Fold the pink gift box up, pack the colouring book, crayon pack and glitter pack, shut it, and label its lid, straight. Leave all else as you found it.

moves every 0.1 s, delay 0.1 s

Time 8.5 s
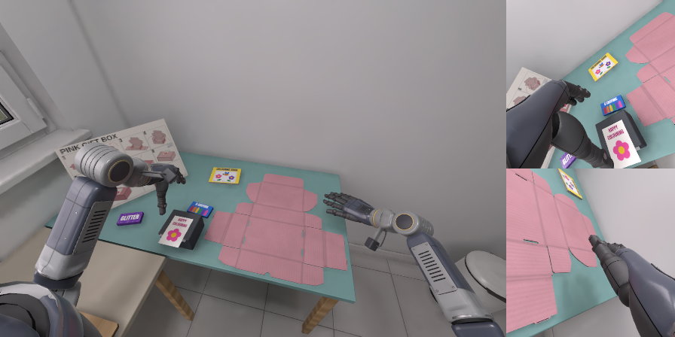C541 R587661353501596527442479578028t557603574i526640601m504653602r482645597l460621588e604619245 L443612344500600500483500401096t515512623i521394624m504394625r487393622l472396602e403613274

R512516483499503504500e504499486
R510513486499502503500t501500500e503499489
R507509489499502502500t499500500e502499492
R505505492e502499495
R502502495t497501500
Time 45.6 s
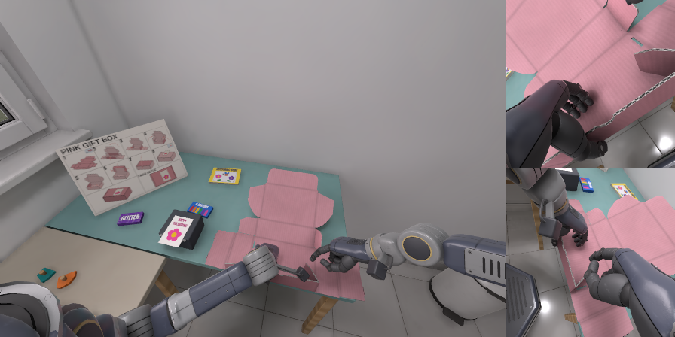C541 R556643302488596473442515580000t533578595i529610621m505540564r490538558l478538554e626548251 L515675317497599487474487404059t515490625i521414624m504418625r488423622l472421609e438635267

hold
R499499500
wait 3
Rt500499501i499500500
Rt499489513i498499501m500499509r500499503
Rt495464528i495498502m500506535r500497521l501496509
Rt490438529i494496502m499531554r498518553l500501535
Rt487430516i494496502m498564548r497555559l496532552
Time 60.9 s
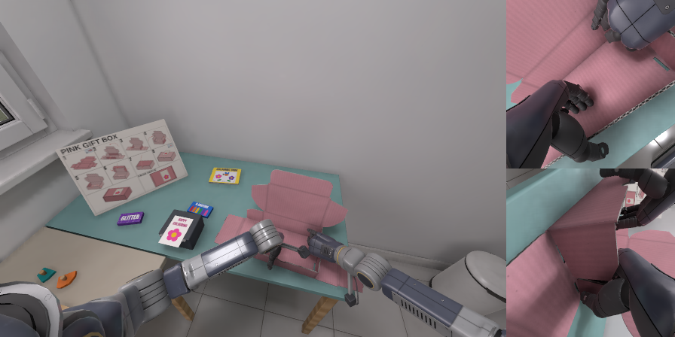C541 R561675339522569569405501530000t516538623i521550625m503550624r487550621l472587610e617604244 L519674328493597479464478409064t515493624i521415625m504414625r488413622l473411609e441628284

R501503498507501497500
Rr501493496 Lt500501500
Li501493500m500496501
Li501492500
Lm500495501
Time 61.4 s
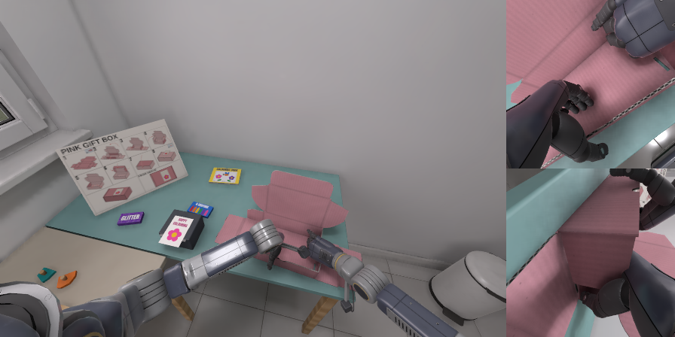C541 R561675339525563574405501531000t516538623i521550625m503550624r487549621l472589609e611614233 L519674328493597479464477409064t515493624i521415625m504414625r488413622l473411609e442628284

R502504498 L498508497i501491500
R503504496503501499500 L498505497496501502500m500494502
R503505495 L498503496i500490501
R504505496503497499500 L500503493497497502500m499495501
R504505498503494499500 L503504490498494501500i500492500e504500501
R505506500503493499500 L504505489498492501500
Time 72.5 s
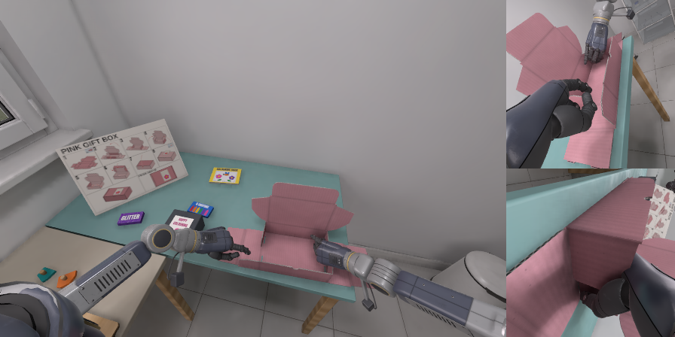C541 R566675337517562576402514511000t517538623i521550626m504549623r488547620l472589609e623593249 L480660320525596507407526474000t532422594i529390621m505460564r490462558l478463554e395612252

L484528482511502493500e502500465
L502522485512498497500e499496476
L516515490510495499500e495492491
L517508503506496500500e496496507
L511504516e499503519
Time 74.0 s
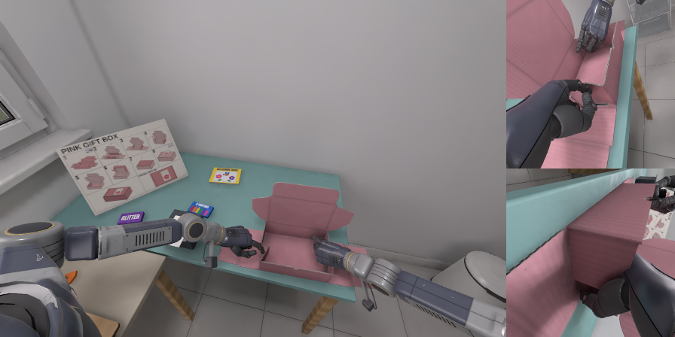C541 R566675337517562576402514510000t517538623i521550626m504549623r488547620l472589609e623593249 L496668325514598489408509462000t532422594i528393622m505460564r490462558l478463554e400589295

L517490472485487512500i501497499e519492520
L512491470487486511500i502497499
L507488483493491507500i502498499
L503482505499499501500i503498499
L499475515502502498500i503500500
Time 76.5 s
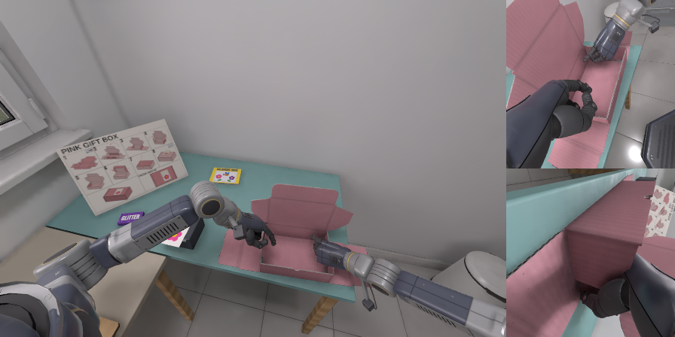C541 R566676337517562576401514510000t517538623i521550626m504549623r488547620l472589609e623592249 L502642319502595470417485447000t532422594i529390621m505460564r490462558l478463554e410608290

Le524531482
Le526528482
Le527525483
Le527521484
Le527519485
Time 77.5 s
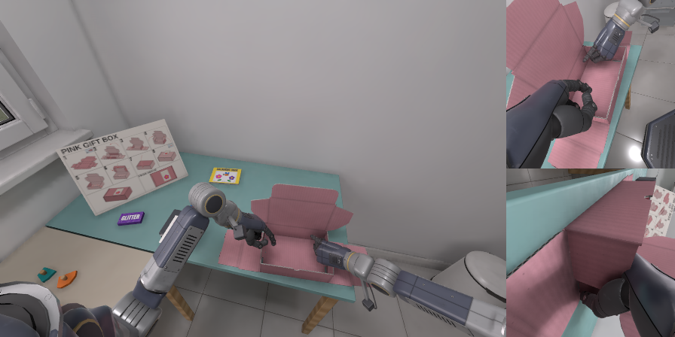C541 R566676337517562576401514510000t517538623i521550626m504549623r488547620l472589609e622592249 L502642319502595470417485447000t532422594i529390621m505460564r490462558l478463554e437633273

L471517499508487493500
L457523497511481489500
L454525497512480488500
L455526498512480489500
L456527498512479489500
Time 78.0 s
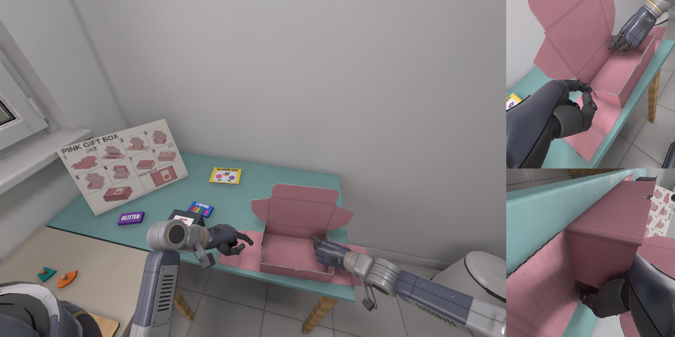C541 R567675338517562576402514510000t517538623i521550626m504549623r488547620l472589609e623592250 L485653318524596490434508425000t532422594i529390621m505460564r490462558l478463554e454638241

L456528498512479489500
L457530497511480489500
L463535498507482488500
L471541499503485488500
R505511501503500504500 L482541500501490490500
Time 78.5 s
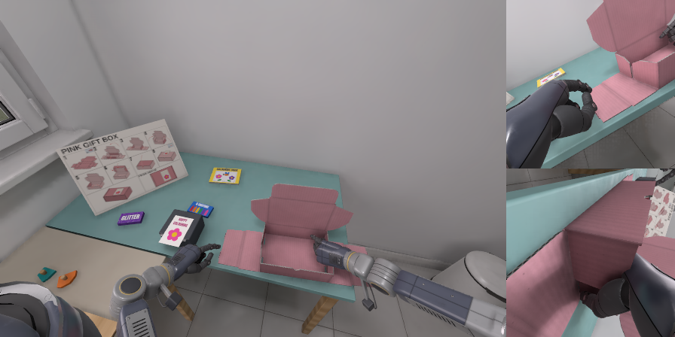C541 R566675338517562576401514510000t517538623i521550626m504549623r488547620l472589609e622592250 L463669318544588519470534411000t532422594i529390621m505460564r490462558l478463554e476631226

R506510500505500513500e499500504 L494535500
R506510500505500514500 L501524500500499499500
R506510500504500507500 L503511500
hold
hold
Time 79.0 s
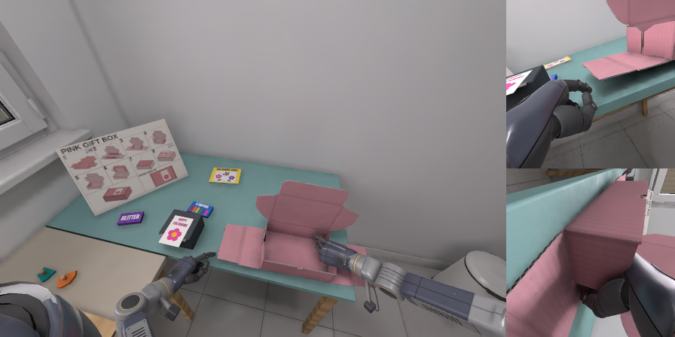C541 R567675337506563578401497510000t517538623i521550626m504549624r488548620l472589609e623588253 L460682318549584523479537409000t532422594i529390621m505460564r490462558l478463554e476632228

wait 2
L500500501
hold
L499500501
hold
L500500501
hold
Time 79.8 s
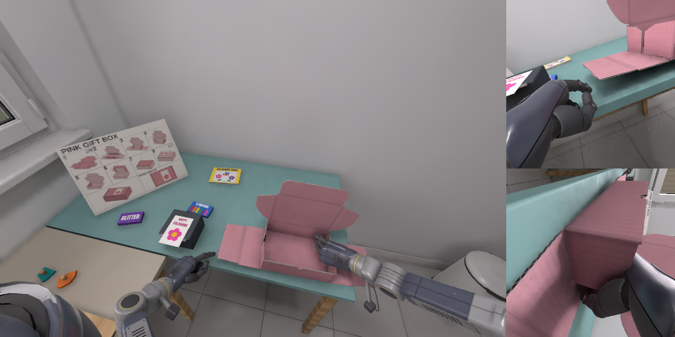C541 R567675337506563578401497510000t517538623i521550626m504549624r488548620l472589609e623588253 L460682318548585523479536409000t532422594i529390621m505460564r490462558l478463554e476632228

L502500501
L507500501
L514500500
L517500500
R503511500503500498500 L515500501500501500500e507496497
R501511500502500492500 L508498502501504500500
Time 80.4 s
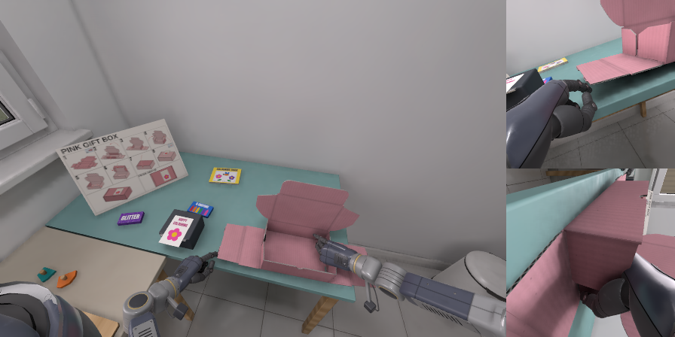C541 R567675337506563578401497510000t517538623i521550626m504549624r488548620l472589609e623588253 L466682318549585522478536409000t532422594i529390621m505460564r490462558l478463554e477631226

R500512500501500485500 L501497503502506499500
R499512500500500481500 L497496503502507499500
R499512500500500481500 L497495503502508499500
R501512500501501488500 L500489505504512499500
R503511500501501495500 L503483507506516500500i500499499
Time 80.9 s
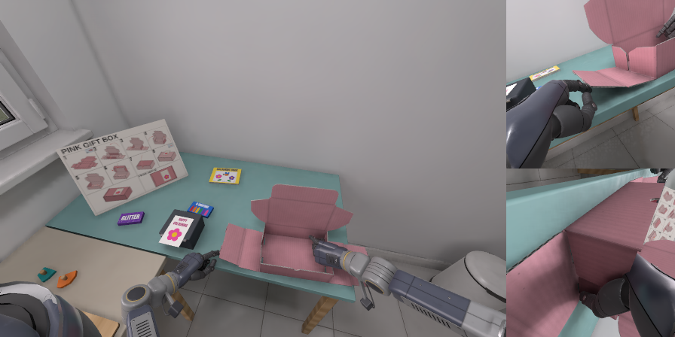C541 R565676338522561576403523510000t517537624i520550625m504547623r489546619l472589609e621595248 L466680319552583519467540414000t532422594i529390622m505460564r490462558l478463554e474633229

L505482508507518501500
L507482510507519501500i500499499
L508484512508521502500
L508485514509523503500
L510486516509523504500
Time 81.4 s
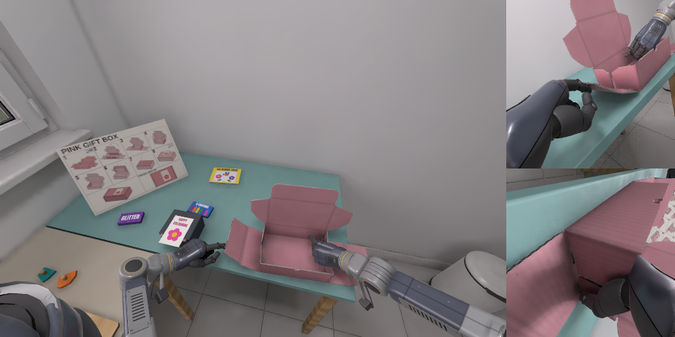C541 R565676338523560576403524510000t517537624i520550625m504547623r489546619l472589609e621598246 L469670324555582511439549438000t532422594i528391621m505460564r490462558l478463554e461638238

L512486517509523504500
L516486517510523503500i501499500
L519486518509523503500
L522486518508522503500
L525487518508521502500i501498499
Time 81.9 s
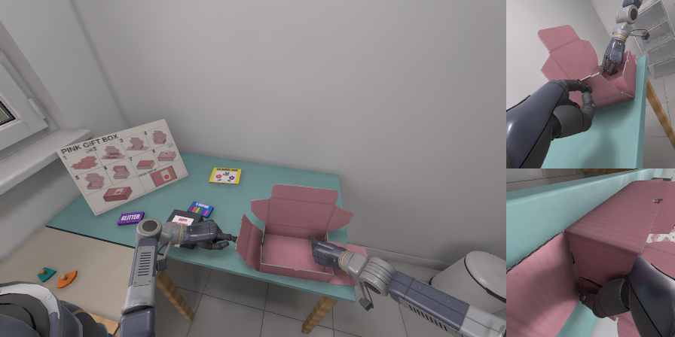C541 R565676337523560576403524510000t517537624i520550625m504547623r489546619l472589609e621598246 L477662333552585501417552480000t532422594i529392622m505460564r490462558l478463554e445638255

L527488516507520502500i500497499
L527489514505518501500
L518493509503511500500
Li500498499
L501500500
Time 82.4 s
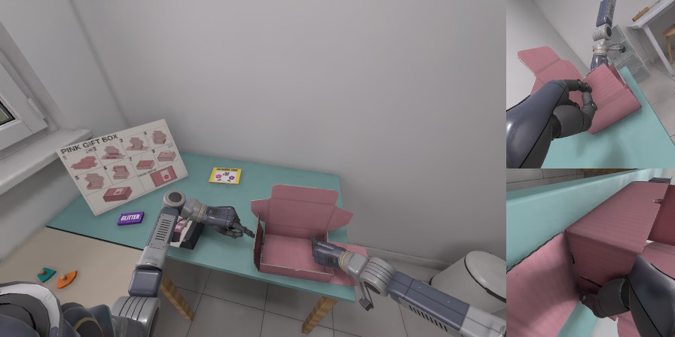C541 R565676337523561576403524510000t518537624i520549625m504547623r489546619l472589609e621598245 L488657339550586494414550510000t532422594i529390621m505460564r490462558l478463554e438633273

Li499498499
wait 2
Lt500501503i500501501
Lt499515516i498502502m500502512r500502505l501500501
Lt494544530i496504503m500490541r499501529l502505512
Lt488571527i494504503m499459557r498474557l500494540
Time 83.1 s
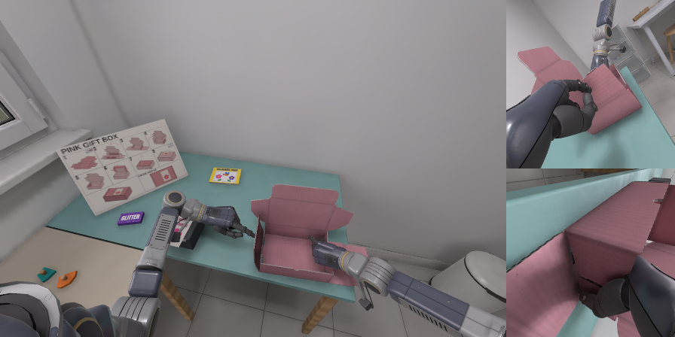C541 R565676337523560576403524510000t518537624i520549625m504547623r489546619l472589609e621598246 L488657339550586494414551510000t532426600i528390622m505461567r490463560l478463554e438633273

Lt486571512i495503501m499436544r498444555l495460552
Lt488549499m499446519r498433530l493434534
Lt493524496i498499500l495441506
Li499496499m500489500r500480498l497470494
Li499495498m500496500r500493499l500489495
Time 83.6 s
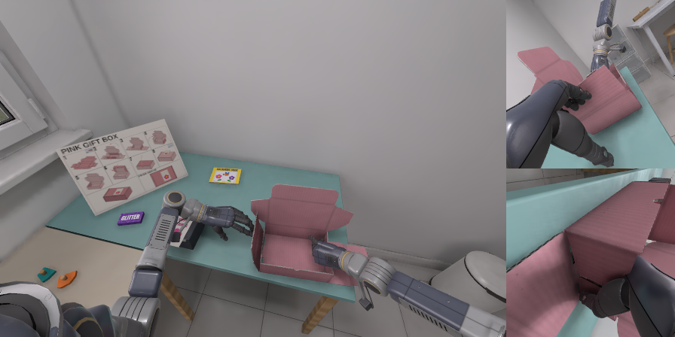C541 R565676337523560576403524510000t518537624i520549625m504547623r489546619l472589609e621598246 L488657339550586494414551510096t516509624i522398626m504398626r488400623l472407607e438633273

Li499496499l500496498
L502500500t500491501i500504500m500504499r500506500l500501501
L505498498502501500500t500484502i500512501m500511500r500512500l500508504
L508496497504502500500t500485501i500514501m500511500r500512500l500508504
L510495496505502500500t500488500i500512500m500512500r500512500l500507503
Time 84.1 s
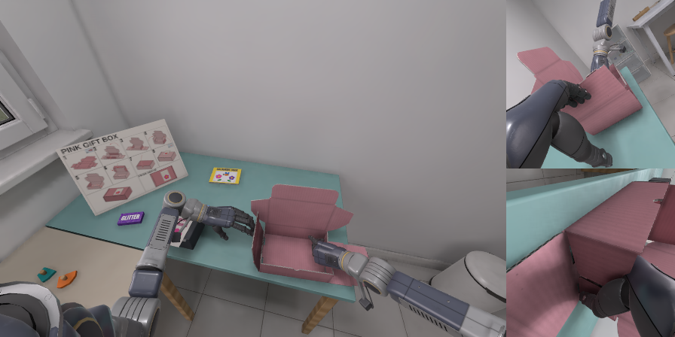C541 R565676337523560576403524510000t518537624i520549625m504547623r489546619l472589609e621598246 L489657338550586495414551511088t515503624i521401625m504400625r488401622l472399604e438633273

L510494496505501500500t500490500i500511500m500512500r500512500l500507503
L510495496504501499500t500494500i500511500m500512500r500512500l500512503
L510495497504501499500t500495500i500505500m500505500r500505500
L511496497504501500500t500497500i500504500m500505500r500505500
L512498498503500501500t500497500l500503500
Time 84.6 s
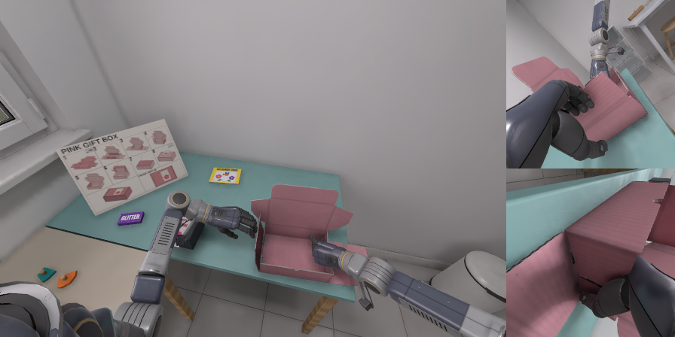C541 R565676337523560576403524510000t518537624i520549625m504547623r489546619l472589609e621598246 L494654337551586501415550517055t515489625i521419626m504419625r488418622l472415610e440634270

L513498498502500501500t500501500i500501500m500501500l500503500
L513498499502500501500t500491499i500506499m500503499
L512498499502500501500t501481497i500511499m500505499
L512498498502500501500t501477495i500512498m500506499
L512498498503500501500t500506501i500495501m500497501
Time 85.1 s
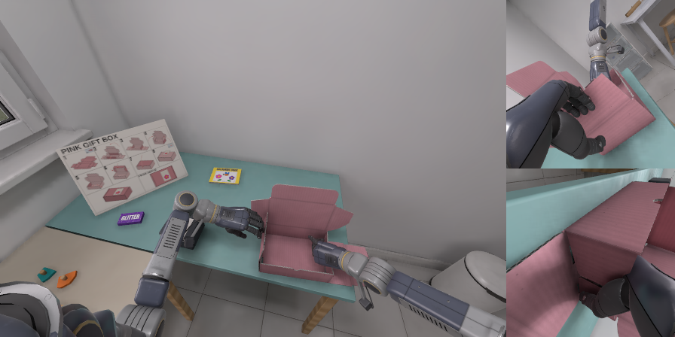C541 R565676337523560576403524510000t518537624i520549625m504547623r489546619l472589609e621598246 L501652336550587505414548520038t515478624i521426625m504424625r488421622l472419610e441635269

L514499498503499502500m500494501
L519503498504498506500m500492501
L524509498505498511500m500494501e501500499
L524513500507497517500i500496500m500499500e501500502
L521516502509495521500m500501500e503500504
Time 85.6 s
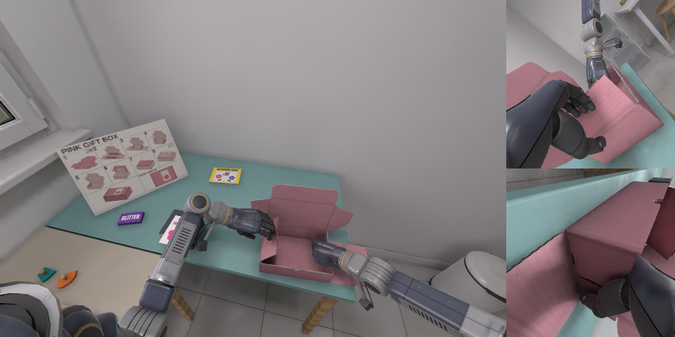C541 R565676338523560576403524510000t518537624i520550625m504547623r489546619l472589609e621598246 L509653335541590512410538521046t515484625i521425625m504420625r488421622l472419610e443635268

L516518505511493522500i500496500m500502500
L510519508512493521500i500496500
L506521510513493520500m500501500
L503521510514493517500
L500519507511494512500i501501500
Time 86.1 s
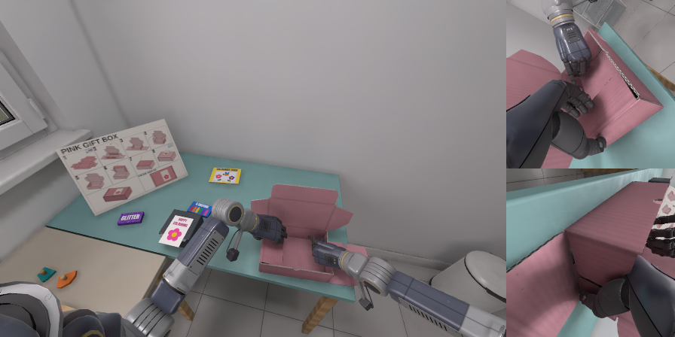C541 R565676338523560576403524510000t518537624i520550625m504547623r489546619l472589609e620598246 L515663339502594534401497514049t515484625i521419625m504421626r488421622l472419610e445635270

L497517505508496508500
L496516505506497506500i500503500
L496514504504498504500i500503500
L498509502502499502500i500504500
hold
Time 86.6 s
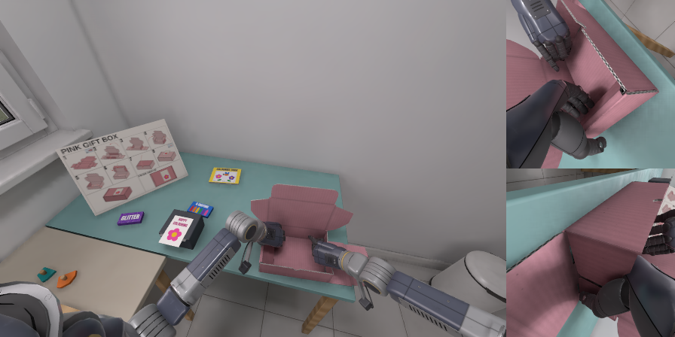C541 R565676338523560576403524510000t518537624i520550625m504547623r489546619l472589609e620598246 L514671342485587546402481504049t515484625i521420625m504422626r488421622l472419610e446636267

Li500503500
hold
R504511499501500499500 L499501501t500495500i500501500m500505500r500505500l500503500
R505509499501500502500 L498501501i499500500
R506507500500500505500 L497501501t500495500i500499500m500505500r500505500l500503500
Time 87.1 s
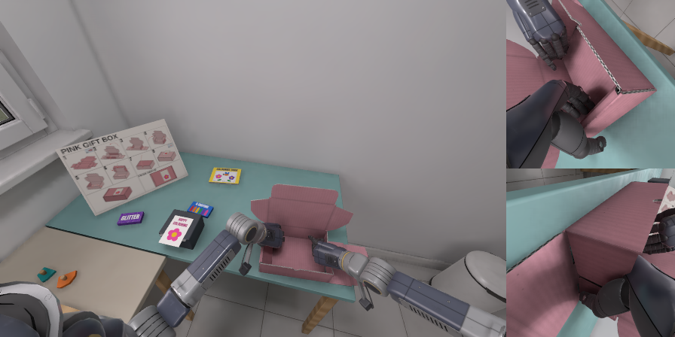C541 R565676337522560576403523510000t517537624i520550625m504547623r489546619l472589609e620598246 L513672342484587547402480504044t515482625i521421625m504424626r488424622l472421610e446636267

R506505500500500507500 L497500501t500495499m500501499r500505500l500503500
R506503500501501508500 L497500501t500495499r500505500l500503500
R506501500501501508500 L497500501r500505500l500504500
R507500501500500507500 L497499501t500497500m500501500r500505500l500504500
R506500501 Lm500500501r499500500l500504500
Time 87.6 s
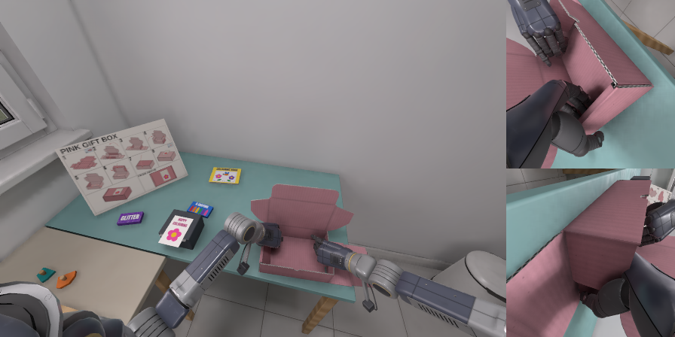C541 R566675337514563576401509511000t517538623i521550625m504549623r488548620l472589609e622591249 L512672342484587547402480504038t516475624i521420625m504424625r488430622l472426610e446636265

R503500500 L497500500t499498500m500500501l500505500
L496500500t499497500m500501500r500500499l501505500
Lm500501499l501506500
L497500500t500498500i500501500l500506500
L496500500t500498500i500501500r500501500l500506500
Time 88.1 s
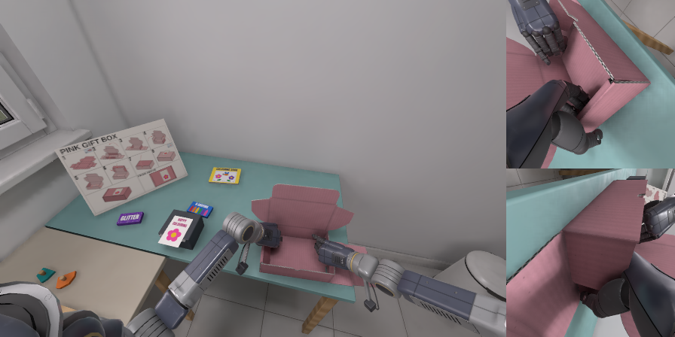C541 R566675337512564576401507510000t517538623i521550625m504549624r488548620l472589609e623589251 L511672342485587547402480504036t515472624i521419625m504422626r487428622l473434610e445636265

Lt500498500i500501500m500501500r500501500l500506500
L496501501t500498500i500501500m500501500r500501500l500501499
Lt500498500
Lt500498500
L498500500i500501500
Li500503500m500502499r500499500l500487500
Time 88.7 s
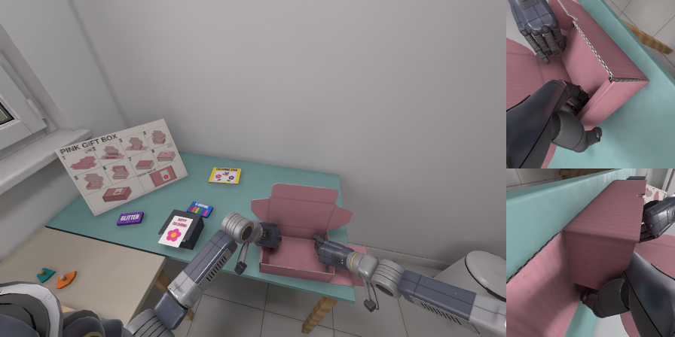C541 R566675337512564576401507510000t517538623i521550625m504549624r488548620l472589609e623589251 L510672342485587547402480505033t515468624i521418625m504421626r487427622l472437609e445636264

Lt500496499i500504500m500503499
hold
Rt504530485m501492496r500496498 Lr500501499
hold
hold
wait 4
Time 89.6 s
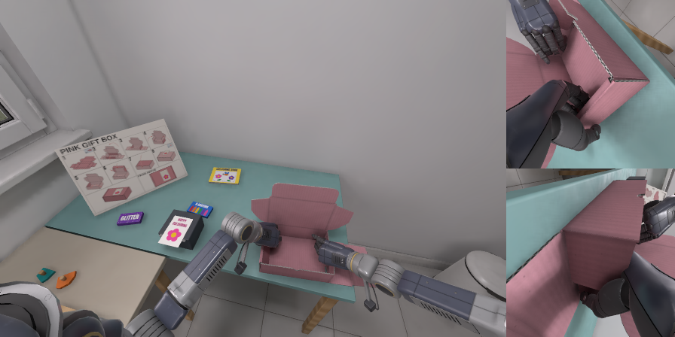C541 R566675337512564576401507510000t517538623i521550625m503549624r487548620l472589609e623589251 L510672342485587547402480504029t515464623i521419625m504422625r487426621l472424609e445636264

L498500500501499501500
L498500500501498503500
hold
L498500500500498503500
Rr501495498 L497500500500498503500
L497500501501499503500
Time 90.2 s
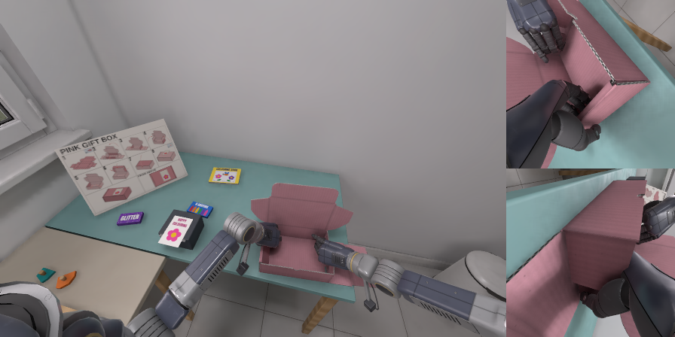C541 R566675337512564576401507510000t517538623i521550625m503549624r487548620l472589609e623589251 L510672342481586547403477502029t515464623i521419625m504421625r487426621l472424609e446636265

L497500501501499502500
hold
hold
hold
Rm502491495r502494497
L497500500500500499500
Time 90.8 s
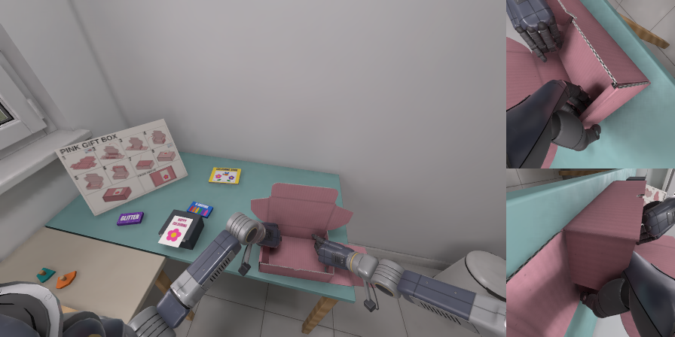C541 R566675337512564576401507510000t516538623i521550625m503549624r487548621l472589609e623589251 L510672342478585547403475501030t515464623i521418626m504421625r487426621l472424609e446636265

L497500501500501498500
L497500501499502497500
Rr500495497 L497500500499502496500
L497501500500502496500
L497500500500502496500
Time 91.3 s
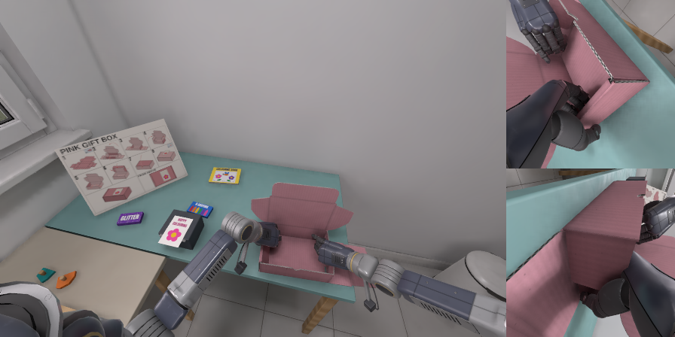C541 R566675337512564576401507510000t517538623i521550625m504549624r488548620l472589609e623589251 L510672342485587547402480504029t515464623i521419626m504421625r487426621l472424609e445636264

hold
hold
hold
hold
L498500500500499502500
Rt505530486i498481491 L499500500500498504500
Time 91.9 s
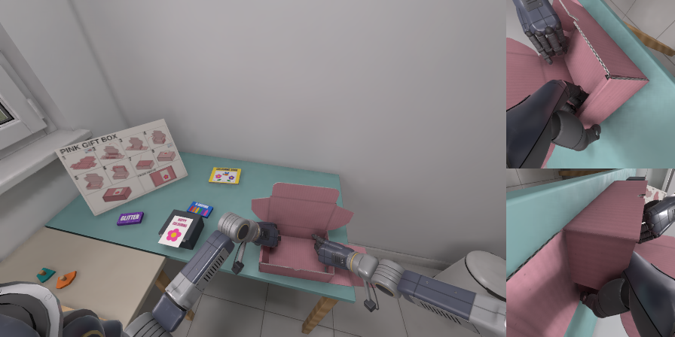C541 R566675337512564576401506510000t517538623i521550625m504549624r488548620l472589609e623588251 L510672342488587547402483506029t515464623i521419626m504421625r487426621l472424609e445637263

L499501500501497505500r501500500
L499501500501497505500
L499500500501497505500
L499500500501497505500
hold
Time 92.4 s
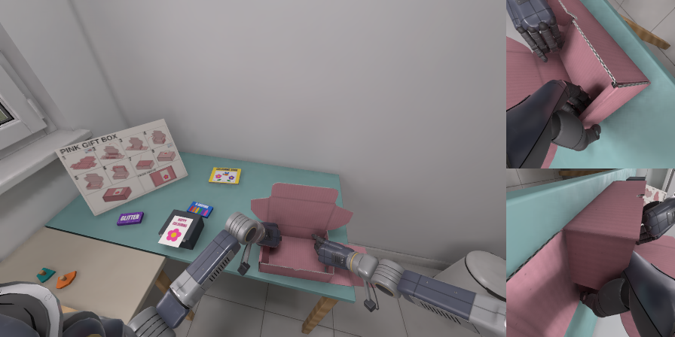C541 R566675337512564576401507510000t517538624i521550626m504549624r488548620l472589609e623588251 L510672342478585547403475501029t515464623i521419626m504421625r488426621l472424609e446636265

Rr502494497 L498500500500499502500
hold
L497501500
hold
Rr500495497
L496502500504503495500
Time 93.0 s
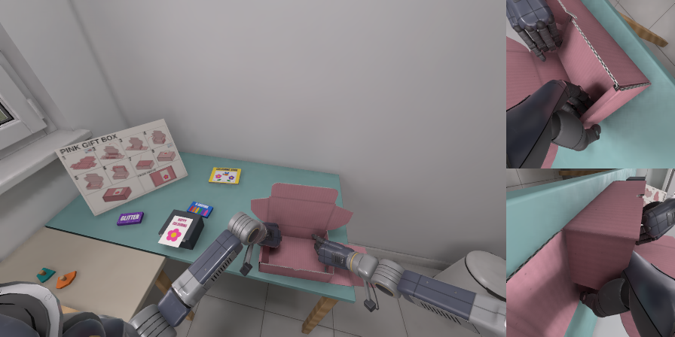C541 R566675337512564576401507510000t517538624i521550626m504549624r489548620l472589609e623589251 L510672342476585547404473500030t515464623i521419626m504421625r488426621l472424609e446636266

L494505500510508486500
L493506499515511482500
L494507499518511483500
L495509500516508487500i500504500
L496510501510504493500t500499500i500505500m500503500
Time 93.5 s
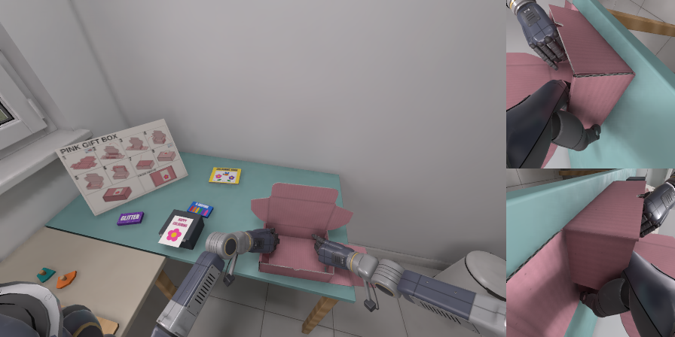C541 R566675337512564576401507510000t517538624i521550626m504549624r488548620l472589609e623588251 L510674342506574567401497513029t515464623i521419625m504422625r488426621l472424609e448639247

L497512501505501498500t501498499
L497515500t501496499i500506500m500503500l500501500
L496517500t501495498i499507499m500504499
Lt500495498r500501500
Li500508499l500501500
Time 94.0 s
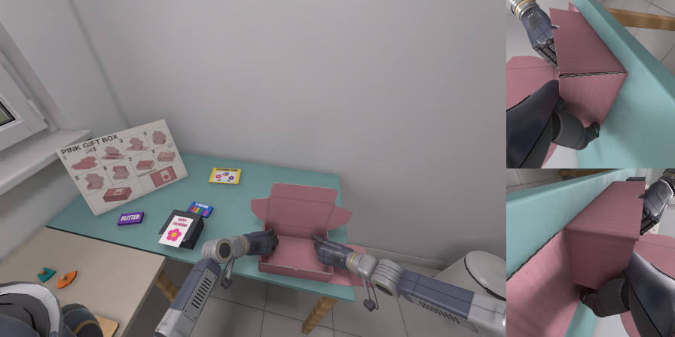C541 R566675338512564576401507510000t517538624i521550626m504549624r488549620l472589609e622589253 L510675343510572569401501513024t516460622i520420625m503424625r488426621l472425609e450639244

Lt500495498m501504499
Li501509499m501505499
Rt506529486m501490494r501494497 Lt501494498r500501500
Lt501493497i500510499
L497517501t501492497m501506499r500502500
L497520501t501491497i500511499
L497521501t501490496
Lt502489496i501512499r500502500
Lt502488495m501507499
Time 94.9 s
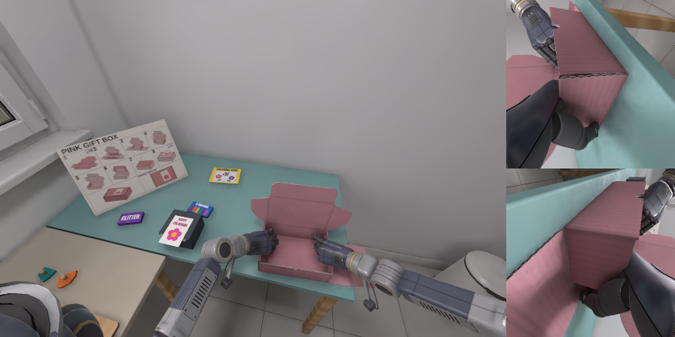C541 R566675338512564576401507510000t518538624i521550626m505549624r488549620l472589609e622589253 L510675344510572569401502513022t515459621i520421625m504424625r488427621l472426609e449639245

Lt502487495i501513499r500503500
Lt502486494i501514498
Lt503485493
Lt503484493i500515498m500508499
L497518501t503483492m500508498
L497514502t503482491i500516497
L498510502505502501500
L498506502t503480490i501517497m501509498
L498502502t503478490i501518497r500504499l500501500
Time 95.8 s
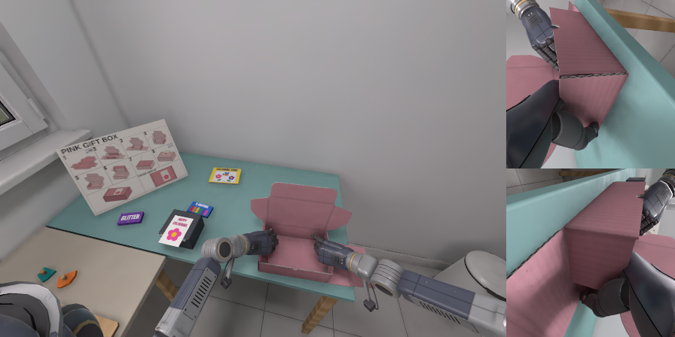C541 R566675337512564576401507510000t518538624i521550625m505549624r488548620l472589609e623589252 L510675343510572568401501514021t515459621i520422625m503425625r488428622l472426609e449639244

L499499502t503477489m501510498l500502500
L499495502504501500500
L499492501t502476488i499519496l500502500
R504501501 L499492501503501500500
L499495500
